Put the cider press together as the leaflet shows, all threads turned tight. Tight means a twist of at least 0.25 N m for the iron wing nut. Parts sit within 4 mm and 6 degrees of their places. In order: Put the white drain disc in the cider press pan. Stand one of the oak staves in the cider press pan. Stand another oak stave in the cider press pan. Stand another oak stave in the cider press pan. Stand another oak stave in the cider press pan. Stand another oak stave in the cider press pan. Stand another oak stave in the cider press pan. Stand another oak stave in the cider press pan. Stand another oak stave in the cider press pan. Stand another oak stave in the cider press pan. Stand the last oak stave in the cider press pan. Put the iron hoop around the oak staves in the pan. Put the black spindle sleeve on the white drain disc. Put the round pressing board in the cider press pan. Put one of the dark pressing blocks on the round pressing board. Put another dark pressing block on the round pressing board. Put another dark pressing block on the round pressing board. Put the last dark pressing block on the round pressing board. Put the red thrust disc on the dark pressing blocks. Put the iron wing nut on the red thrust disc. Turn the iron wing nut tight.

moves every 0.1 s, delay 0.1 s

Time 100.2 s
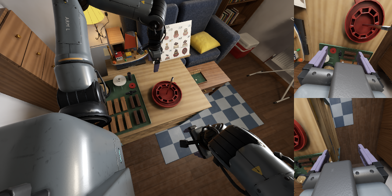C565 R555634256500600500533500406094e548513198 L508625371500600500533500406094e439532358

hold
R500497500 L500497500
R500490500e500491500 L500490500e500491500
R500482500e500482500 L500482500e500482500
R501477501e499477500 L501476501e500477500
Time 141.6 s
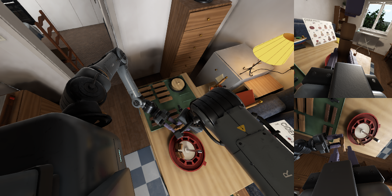C565 R545631275500600500578501437030e562540206 L545654274578500437437500422033e455603361

R500526500
R500522500500500500470
R500514500
hold
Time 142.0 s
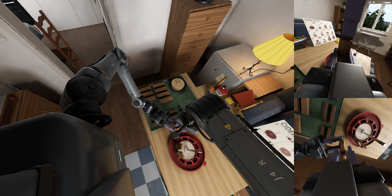C565 R545640275500600500578500437030e563546208 L545654274578500437437500422033e455603361

hold
hold
hold
hold
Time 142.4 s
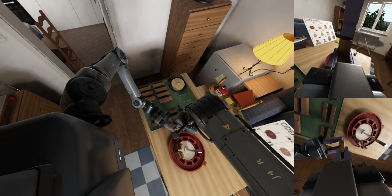C565 R545640275500600500578500437012e563546208 L545654274578500437437500422033e455603361

hold
L501500500500500500517
hold
hold
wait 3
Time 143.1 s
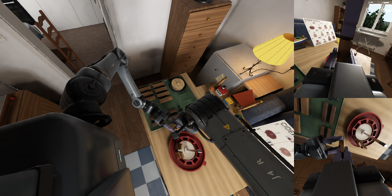C565 R545640275500600500578500437011e563546208 L545654274578500437437500422050e455603361

R501500498 L498500501
R504503491500497500500 L490500509
R507506483500494500500 L481501519501499501500
R504507479500490501500 L479505528504495506500
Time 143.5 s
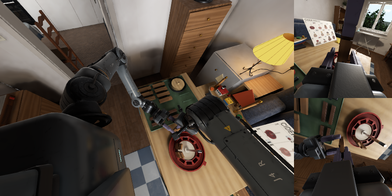C565 R546641272500600500580500440011e565546205 L542654277578501437437500422050e450600362

R499507478500487501500 L482508534508491511497
R496506481500486500500e505497486 L490511537511488516500
R495505482500485500500e502493489 L497513536512485520500
R494506478500480500500 L502513535512484522500
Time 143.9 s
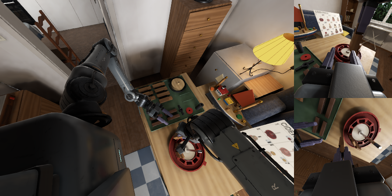C565 R545644263500600500590500456011e568545199 L536658292584523451450500414047e438588365

R493509471500475500500 L502514535511483523500
R493511468500472500500 L502514534509483523500
R495511468500472500500 L502515534508484524500
R497509474500477500500 L502515535506484524500
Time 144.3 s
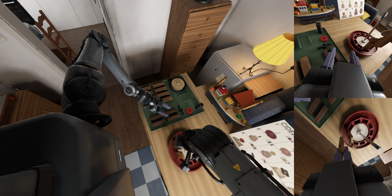C565 R543648251500600500600500493011e571544190 L536664307579558478473499404047e435581365

R499507480500482500500 L502514535505484525500
R501506484500485500500 L502514535503484525500
R503506484499486500500e501497491 L503514536502483525500e540500504
R505509480499481500500e502497487 L502515536500483526500
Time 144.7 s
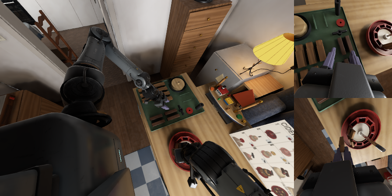C565 R543651242500600500598500520011e572544185 L537670322555583498497499400047e445581367

R510511477500475500500e503499482 L502514536499483526500
R515512476500471500500e504501478 L501518534497483526500
R519512477500470500500e503501478 L501523532496484525500
R522513481500471500500e503503480 L501531527495487522500
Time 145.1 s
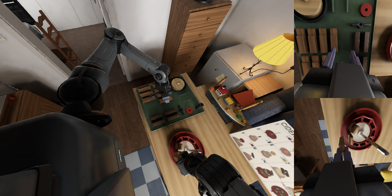C565 R548656232500600500583500556011e573544176 L538677338521598505523500403047e465582366

R524513486500473500500e502502485 L500538520495490516500
R523514495500480500500e501504497 L500536511497494509500
R519515505500488500500 L499529504499497504500
R512517509 L499516501
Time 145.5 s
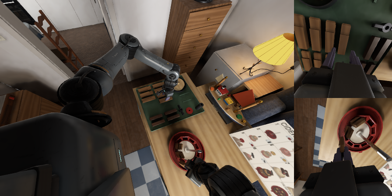C565 R558662228500600500559501581011e574546174 L538692345500600500536500407047e476588362

R506518507500498500500
R503513505
R501507502e503511498 L501500500
hold
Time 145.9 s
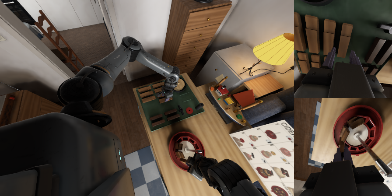C565 R561669231500600499556501583011e575552176 L538695345500600500536500407047e476589362

L500500500
hold
hold
R499505499 L500512499
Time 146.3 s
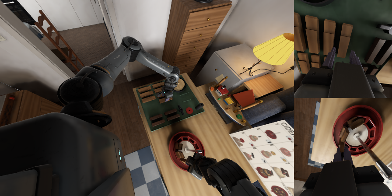C565 R560669231500600500556501583011e576552176 L538695346500600500536500407047e476589362

R499511499501501499500e503514496 L499523499
R499514499e504521494 L498527498500501500500
R500513500e503518497 L499523500
R500510500 L499514500
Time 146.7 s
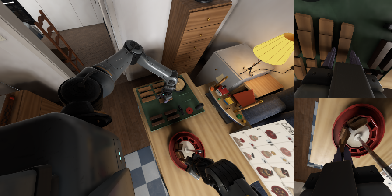C565 R560674231501600501557499582011e577559174 L537705345500600500535500406047e478593360

R500507500500500500519 L500505500500500500460
L500500500500500500460
L500499500500500500460
hold
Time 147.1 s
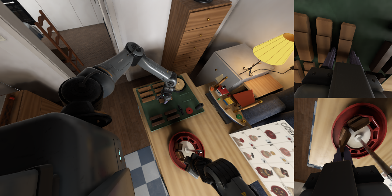C565 R560676231501600500557499582021e577561175 L537706345500600500535500406035e479594360

L500500500500500500466
hold
R500497500 L500497500
R500486500 L500485500
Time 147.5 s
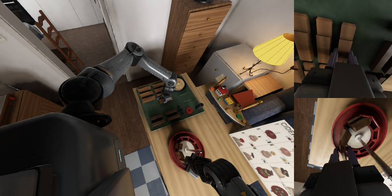C565 R560676230501600500557499582030e577561175 L537706345500600500535500406033e479594360

R500471500 L501471499500500499500
R501455501 L502461492502504494500
R500445501499501500500e492462489 L502457482504508489500
R498445506499507500500e491463493 L502464471504512483500
